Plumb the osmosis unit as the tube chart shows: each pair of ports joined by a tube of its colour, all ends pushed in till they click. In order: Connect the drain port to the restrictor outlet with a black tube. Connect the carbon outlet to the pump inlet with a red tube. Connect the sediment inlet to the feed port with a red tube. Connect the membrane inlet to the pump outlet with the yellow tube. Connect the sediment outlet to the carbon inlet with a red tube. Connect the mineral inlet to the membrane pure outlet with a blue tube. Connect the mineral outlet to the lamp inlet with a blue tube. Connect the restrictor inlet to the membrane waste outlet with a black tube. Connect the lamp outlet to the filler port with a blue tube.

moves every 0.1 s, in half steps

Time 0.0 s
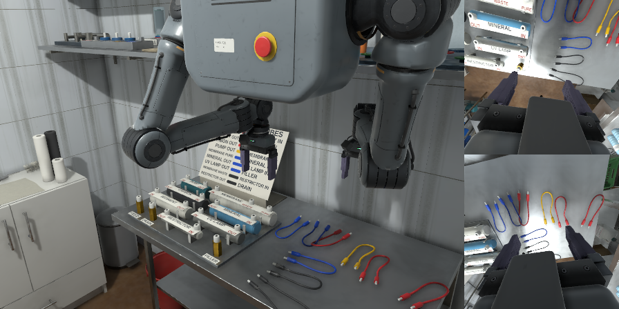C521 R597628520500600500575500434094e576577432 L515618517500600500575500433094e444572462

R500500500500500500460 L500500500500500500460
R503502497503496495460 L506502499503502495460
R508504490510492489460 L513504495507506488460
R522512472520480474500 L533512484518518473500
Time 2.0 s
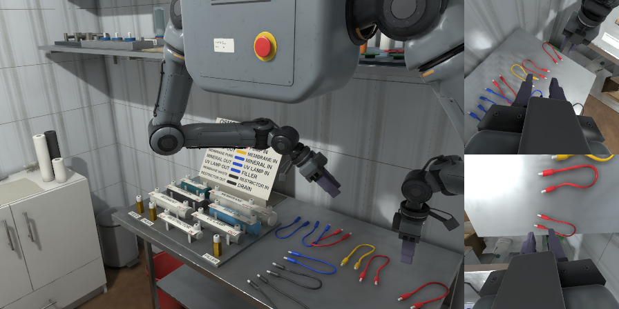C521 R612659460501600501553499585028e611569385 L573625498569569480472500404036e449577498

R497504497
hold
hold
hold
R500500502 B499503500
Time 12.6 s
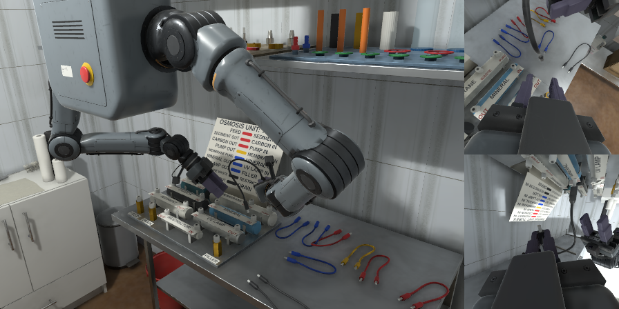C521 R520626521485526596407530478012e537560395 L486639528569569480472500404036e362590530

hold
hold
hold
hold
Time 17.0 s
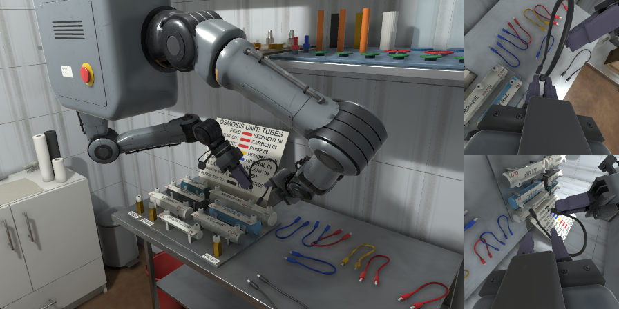C521 R525627509468549581450419529036e542548391 L507629524556581482472499404013e392594531

R507508502461528565500 L502476501508500506500
R508508500458530562500 L502486501
R508506500455532561500 L500494500500500502500
R506508500455534559500
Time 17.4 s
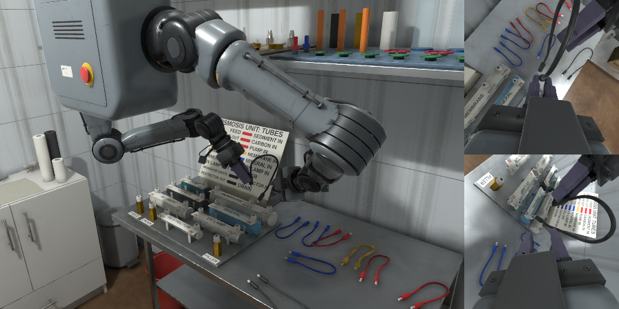C521 R527629509461557573500421562036e543549394 L508627524554582484472500404013e395594530

R508508500454536557500
R506508500452536555500
R506508500451538553500
R509508502451540551500
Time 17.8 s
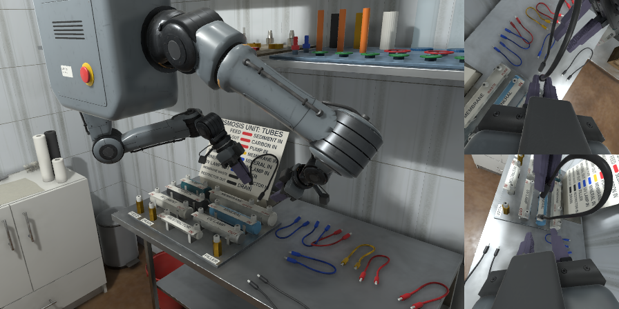C521 R528631509455564563547457577036e544552399 L508627524554582484472500404013e396594530

R508508500452538547500
R506506500454536540500
R504504501464528530500
R502502500478516518500
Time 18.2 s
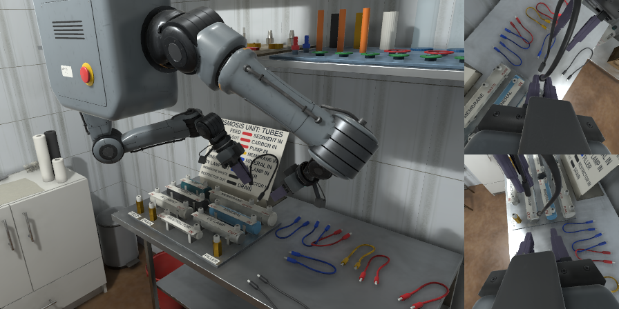C521 R530632509451569554571496570036e545556405 L508627524554583484472500404013e396594530

R502502500490508509500
hold
R500500500
hold
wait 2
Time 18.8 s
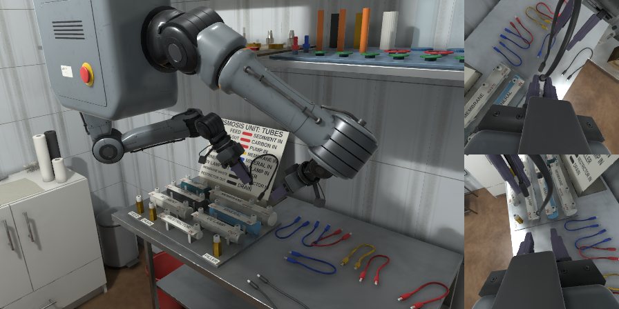C521 R530632509451569553573499568036e545556406 L508627524554582484472500404013e396594530

R499502502500500502500
R493504506503500505500
R485510514508498515500
R477518522512496524500
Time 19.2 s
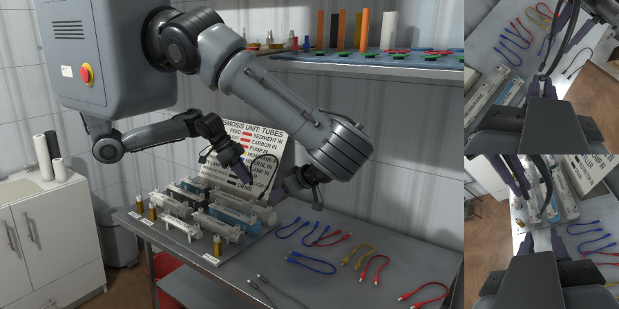C521 R528634511445563555572503569036e545558407 L508627524554582484472500404013e396594530

R469522532517496529500
R465524535518496531500
R467524533512498524500
R470520528508498515500
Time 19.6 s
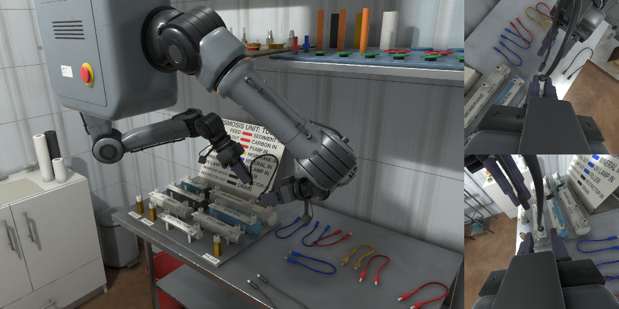C521 R521639519433545559569509572036e541567417 L508627524554583484472500404013e396594530

R476516520504498507500
R483512515500500502464
R490506509
R497502503500500500500
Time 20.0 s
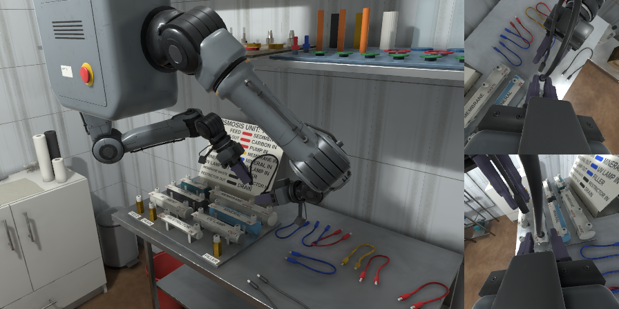C521 R517641521432542560569509572036e540570421 L508627524554582484472500404013e396594530

hold
R500500500
hold
hold
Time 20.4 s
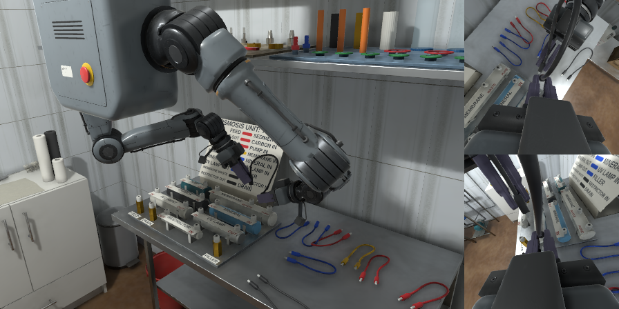C521 R517641521432542560569509572012e539570421 L508627524554582484472500404013e396594530

hold
hold
R494496500503500497500 L496502499504500499500
R484490500509500496500 L485504499509500496500
R463478499516502490500 L464508503516500490500
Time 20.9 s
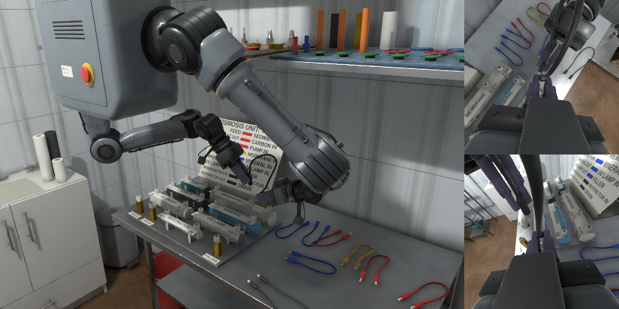C521 R516640521432542561569506572011e539570419 L506627524555582487472504404013e392594532

R442466500523502484500 L444510506523500484500
R412460511522506482500 L409512516527496483500
R385456526516510482500 L377514537525492484500
R376466541506516482500 L364512556516490488500
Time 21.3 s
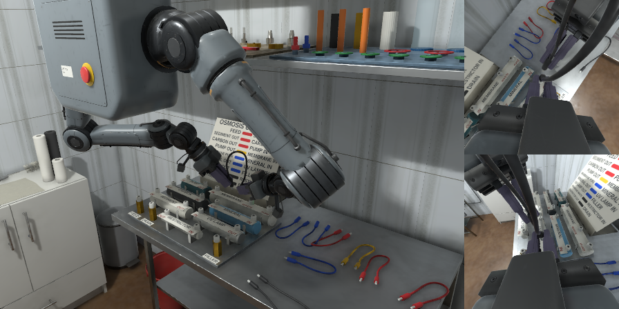C521 R497632524441541569571486569011e532572407 L488630528564577503476524406013e364586548

R386478549495520487500 L373508569506488492500
R400490554487520491500 L388504571499486496500e396414544
R411500555484520492500 L398500573496486499500
R415506556478520495500 L403502574490486502500
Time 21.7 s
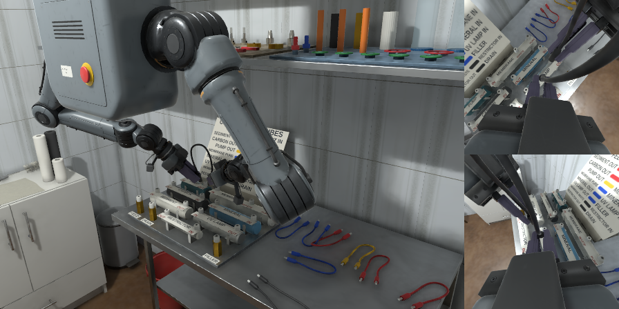C521 R474629535455551574579485559011e519582411 L462631543566574510486525404013e340567558

R415510554474522496500 L402506570486488503500
R413524555472522497500 L400520570485488506500
R410544553472520497500 L398540571485488506500
R412564553472520497500 L398562573485488506500
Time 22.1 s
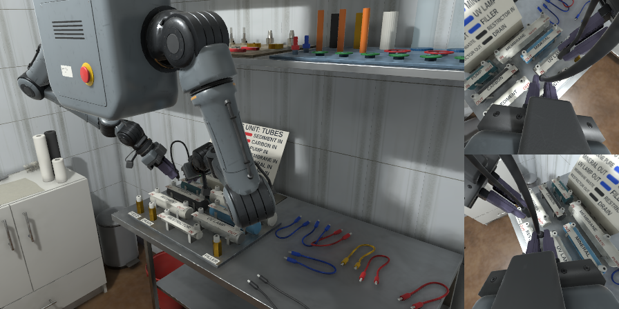C521 R455635548468566568588494548011e502592426 L439635558563578508494514401013e329545567

R412580553472520497500 L397580573485488506500
R412590553474518494500 L398588573485488506500
R416590552476516494500 L404588569487488507500
R435576539480514495500 L425576554491490506500
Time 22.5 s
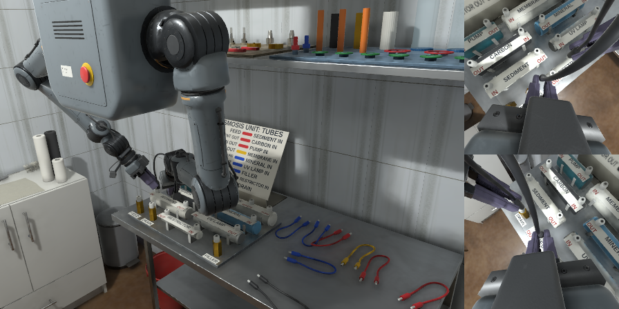C521 R436653559479579557593499536011e483595446 L417654574559581504503503400013e327540569

R459560525487510497500 L450560533493494504500
R484546510493504498500 L477544514
R497532503 L493530506
R500518500500500500500 L500518500
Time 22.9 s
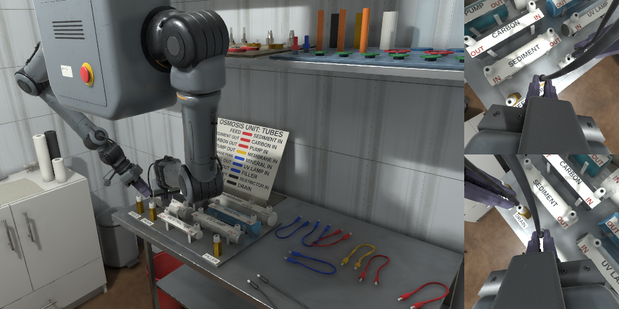C521 R430664563483583553595499532011e476593455 L410664579557582503506500400013e328545567

R500510498 L500510498
L500504500
L500502500500498500500
hold
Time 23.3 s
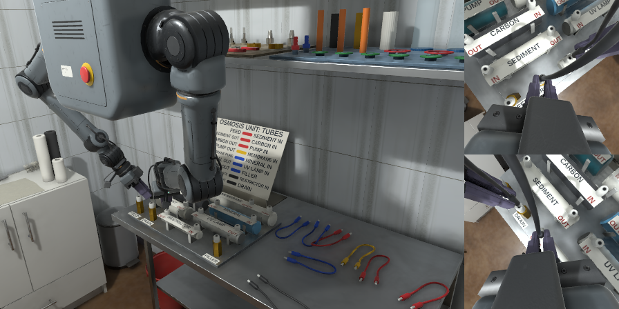C521 R430665563483583553595499531011e476593455 L410666579557582504506500400013e328546566

hold
R502500501 L500500500500500502500
R502502501498500500500 L498500500
R500508502 L496506499499502504500
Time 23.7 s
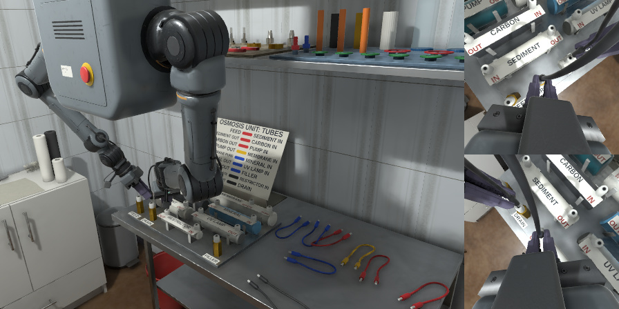C521 R430665563483584552595500531011e476593455 L410666579557582504506501400013e328546566

R500516500498500500500 L496514499
R502526500 L498520500500500502500
R502530500 L500526498
R503534495498500499500e501496514 L499528496499500502500
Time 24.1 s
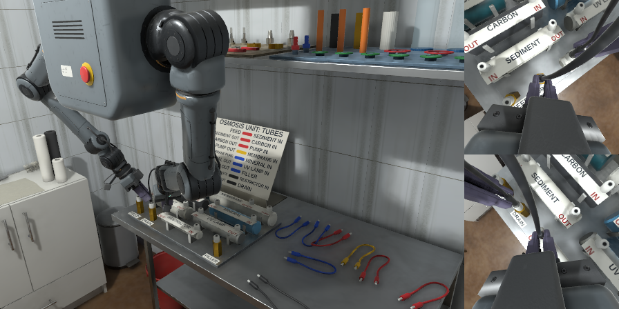C521 R430669563482584552595500532011e475593457 L410669579555583503506500400013e329549565

R505538488495500497500e506496517 L499530494
R507542486493500498500e506498517 L496532491
R508544484e504500517 L496530491500498506500
R508540484491500496500e500500516
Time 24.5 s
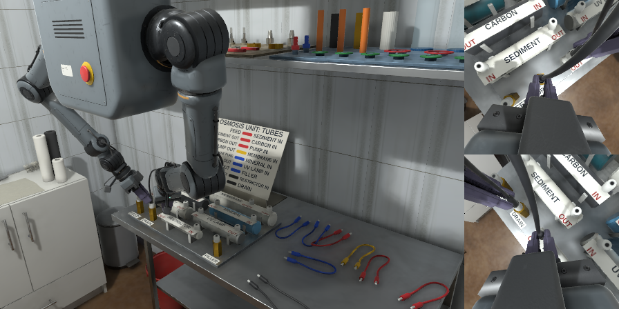C521 R430670563482583553595500532012e477592458 L410671579557582503506500400013e330550564

hold
hold
hold
R505524488 L496518493
R504514491493502498500 L497510495
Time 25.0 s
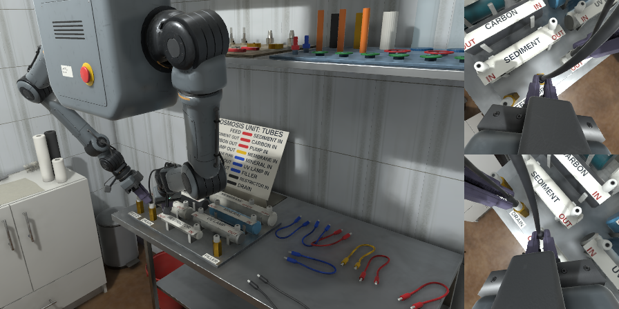C521 R430671563483583552595500532012e478592458 L410671579556583503506500400013e330550564

R503504495 L498502499500500506500
R501496498496500499500 L500496500501500504500
R502494500 L500494500
hold
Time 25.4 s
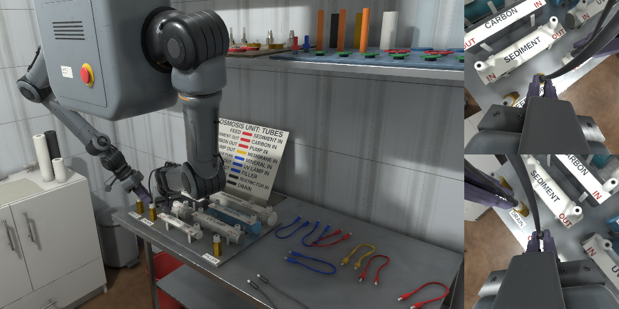C521 R430671563483584551595500532012e477593459 L410671579554584504506500400013e330550565

hold
R502496500500502500518 L500496500500500498518
R502498500 L498498500
L500498500500500500500
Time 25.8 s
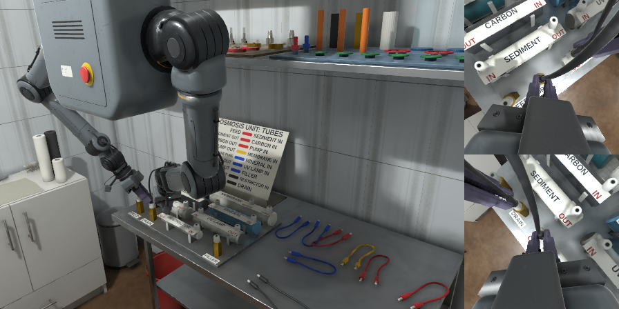C521 R430671563483584552595500531012e477592459 L410670579555584504506500400018e330550565

hold
hold
L500502500
hold
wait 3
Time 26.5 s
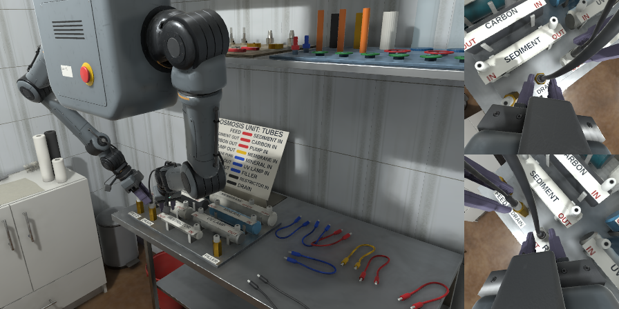C521 R430670563483584551595500531030e477592459 L410670579555584504506500400031e330550565

R501498498 L498498500
R502492493 L494492500
R503480487 L487480499
R505470480500500500497 L480470501500500500506
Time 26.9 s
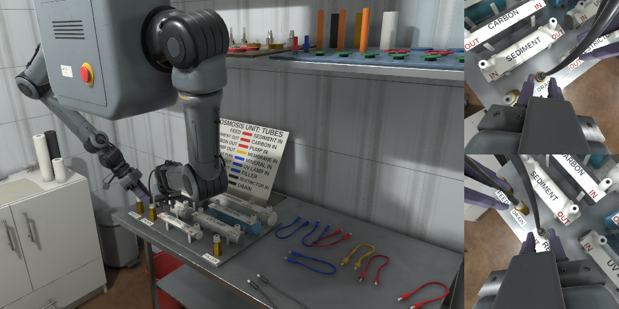C521 R431667561483584551595500531030e478593457 L408667579555584504506500400031e329547566

R509468479500500500497 L476464502
R518470475500498498497 L477460506
R542484469499494496500 L482456525
R572500459499490494500 L489450546
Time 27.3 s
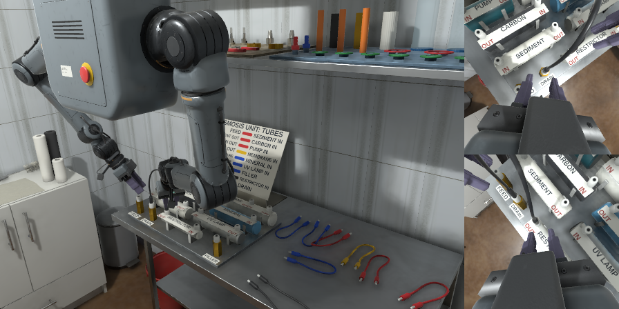C521 R437662554483585550594498534027e484594449 L403658582555584504506500400037e326536569

R616510442497480486500 L496442559
R647516427495470481500e599490434 L502438559
R651514426494466477500 L526436545
R639510430494462477500 L547436525500502498500
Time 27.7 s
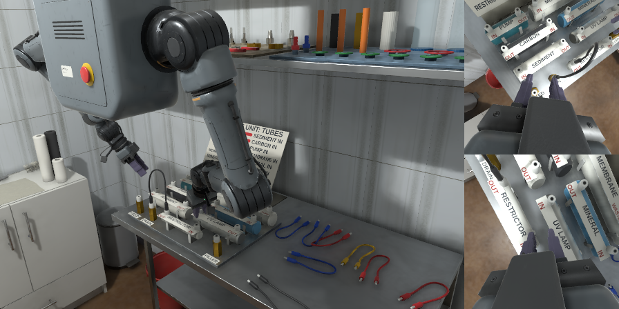C521 R468665539486589544583486554027e503592436 L406644593555584503506500400037e327524575

R622506437492460477500 L563434505499506496500
R617504440490460478500 L577436493499510496500
R612502443491460480500 L582440484499512494500
R612502443491460482500 L584448473498512492500
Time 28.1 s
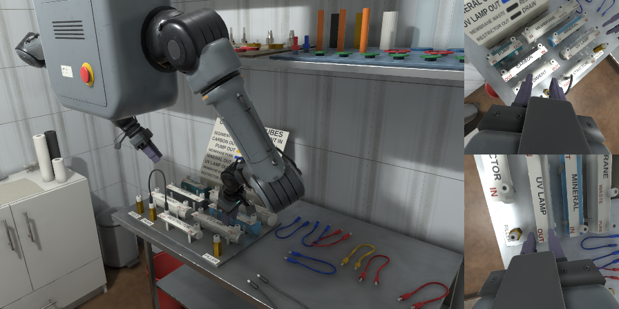C521 R493665526489593535560478577027e520586429 L423630591558581499498499400037e328522577

R609502442491460482500 L586466450498512492500
R611502442489458482500 L590482432498512492500
R611502442490458484500 L591494420498512492500
R612502443490458484500 L590498416500512492500e531586490
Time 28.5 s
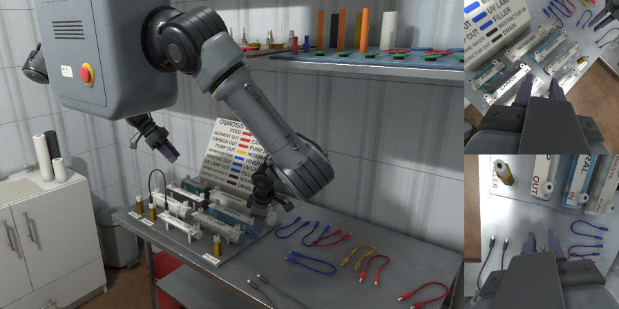C521 R518666513492597525529478593027e533576425 L443626576562578492489499401037e331536575

R609502442488458486500 L589500412500514492500
R611502442488458486500 L590498414498514490500
R611500442489458488500 L590498416498512490500
R609500442489458488500 L588498416500512492500
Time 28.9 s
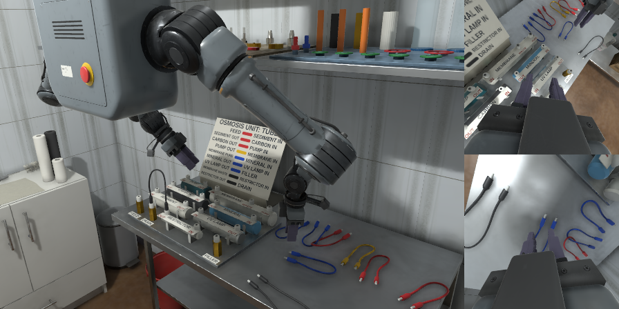C521 R542666500495599515496485599027e543567422 L463626557566573485479499402037e341555572

R609500442489458490500 L588496423500512492500
R611500442487458491500 L582492439498510492500
R612492443488458493500 L560490469499508494500
R610478446488460495500 L537486499499506496500
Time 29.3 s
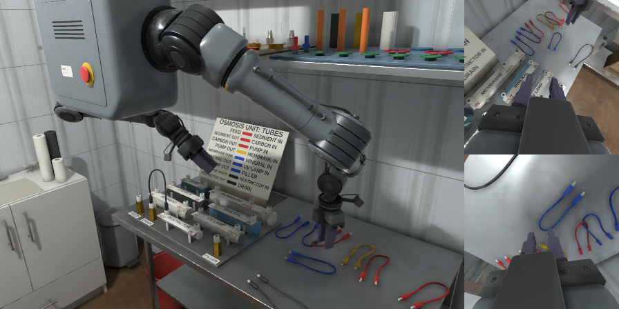C521 R567664488498600505464495593027e549559423 L478624547569570480472500404037e354569569

R609454448490468494500 L515486519
R608432453493480496500 L502488526
R602424456496490499500 L499494519
R590428463
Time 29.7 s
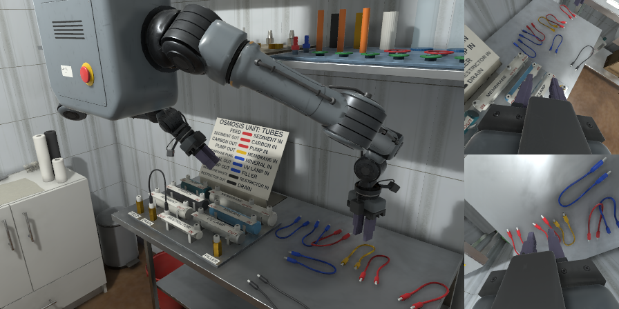C521 R590650478500600500452500587027e555549422 L479622551569569479472500404037e356568571

R560450475 L500500502
R530474486
R510492498
hold
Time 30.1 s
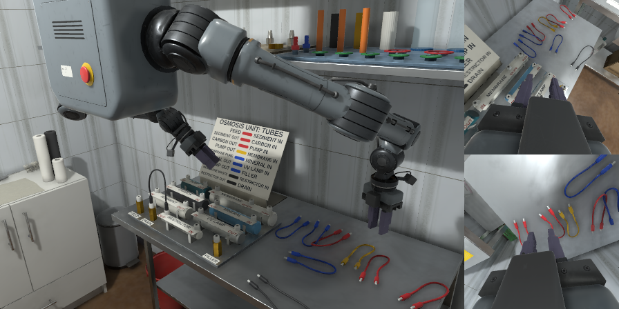C521 R597645475500600500452500588027e557545422 L479622551569569479472500404037e356568571

hold
hold
B500496500
B500484500
B500468500
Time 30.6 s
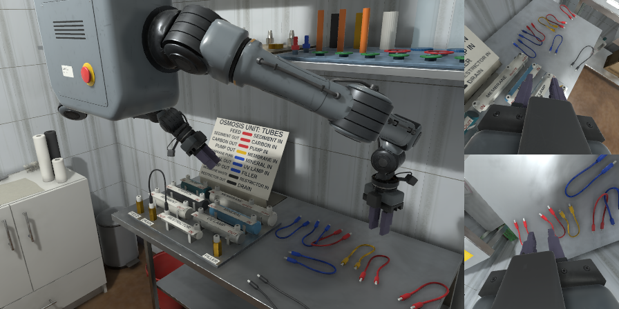C521 R598645474500600500452500588027e559545420 L481622550569570480472500404037e358568569

B501455500
B501448500
B500449499
B500455499
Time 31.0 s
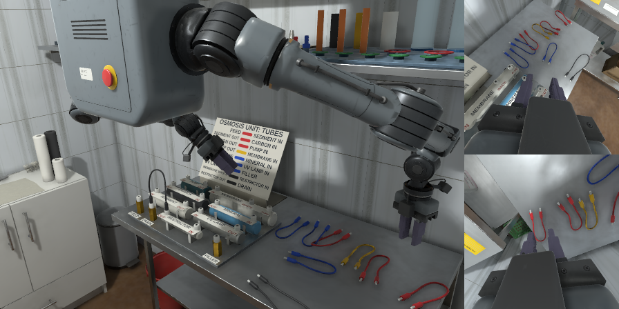C521 R615645459500600500452500588027e574545406 L498622535569569479472500404037e374568555

B500466500
B500482500
hold
hold
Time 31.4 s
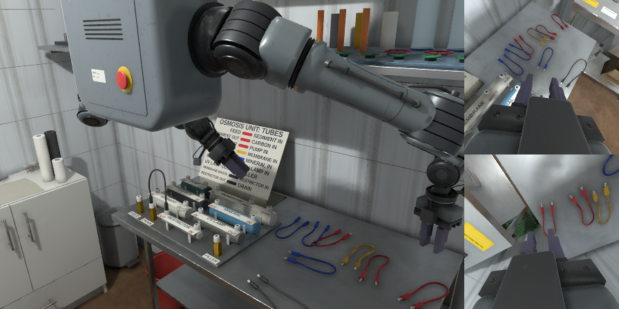C521 R622645452500600500452500588027e582545399 L505622528569569479471500404037e381568549

hold
R501500498
hold
hold
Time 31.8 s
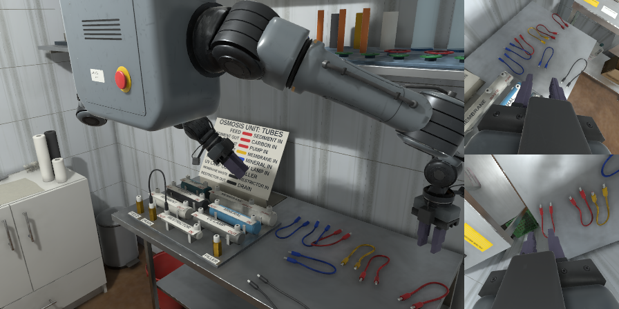C521 R621645453500600500452500588027e581545400 L504622529569569479471500404037e381568549

hold
R500502500 L500502500
R500510500e500510500 L500510500e500510500
R500522500e500524500 L500522500e500524500
R500536500e500536500 L500536500e500536500
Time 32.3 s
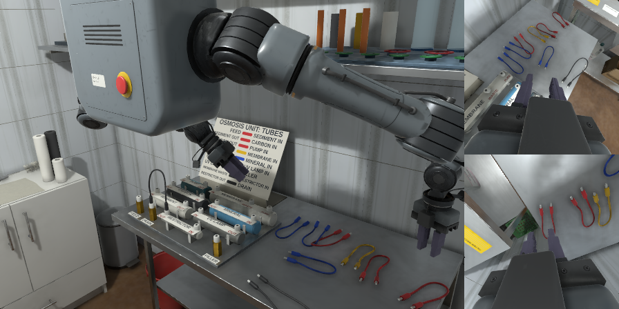C521 R621648453500600500452500588027e581548400 L504626529569569479471500404037e381571549

R500548500e499542502 L500548500e500542498
R500550500e499544502 L500550500e500544498
R500546500e498544500 L500546500e500542498
R500540500e500540500 L500540500e500540500
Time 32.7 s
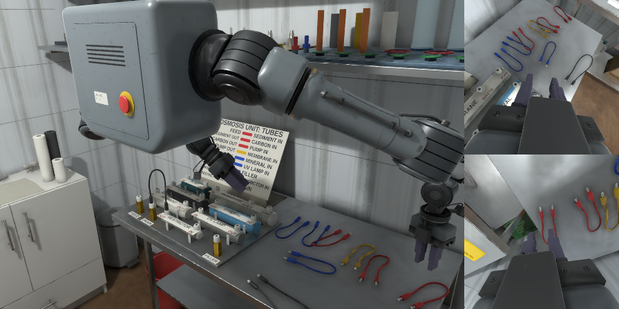C521 R621659453500600500452500588027e581557400 L504637529569569479471500404037e381580548

R500538500e500538498 L500538500e500540500
R502538500e500538498 L500538500e500540500
R500540500e500540500 L500540500e500540500
R500538500e500540498 L500538500e500538500
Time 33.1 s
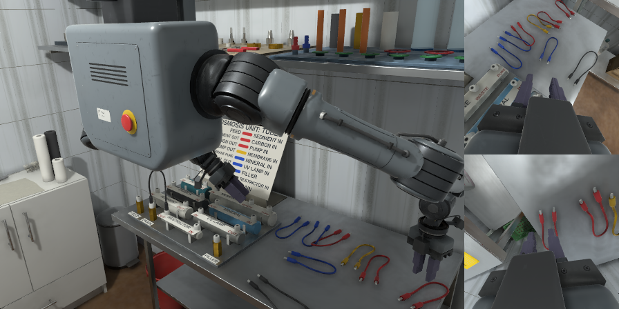C521 R621668453500600500452500588027e581566400 L504645529569569479471500404037e381589548

R500536500e500538498 L500534500e499538502
R500526500e503532495 L500526500e499534504
R500512500e503518495 Le499520504
hold
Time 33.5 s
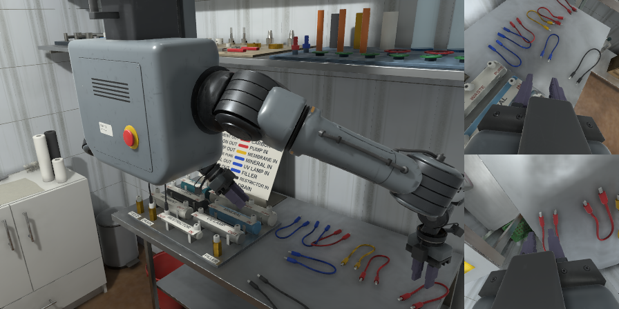C521 R621672453500600500452500588027e581573399 L504650529569569479471500404037e381596549

hold
L500502500
hold
hold
R500506500
